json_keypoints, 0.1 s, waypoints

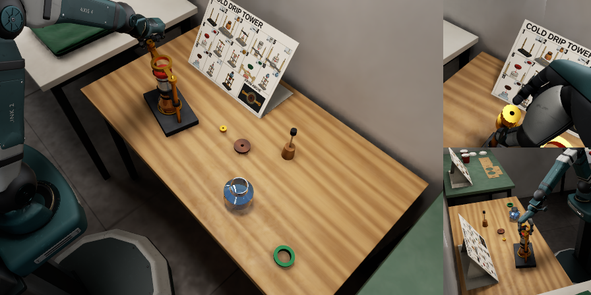R 617 265 258, 2 36 -93, 100 -5 0, 25, tips 15 19 124, 15 75 126, 6 43 74. Base. Camera 155 -549 966, 39 41 -82, 72 -69 0
{"arm": {"points": [614.9, 222.2, 370.6, 594.6, 265.8, 258.3, 639.9, 263.8, 258.5], "thumb": [15.2, 18.7, 124.3], "index": [15.2, 74.7, 125.6], "middle": [6.1, 43.4, 73.6]}, "base": [0.0, 0.0, 0.000]}

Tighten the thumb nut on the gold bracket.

{"arm": {"points": [614.8, 222.2, 386.4, 594.2, 265.8, 274.1, 640.3, 263.7, 274.3], "thumb": [15.3, 18.9, 124.3], "index": [15.1, 74.5, 125.6], "middle": [5.9, 43.7, 73.6]}, "base": [-1.0, 0.0, 0.000]}
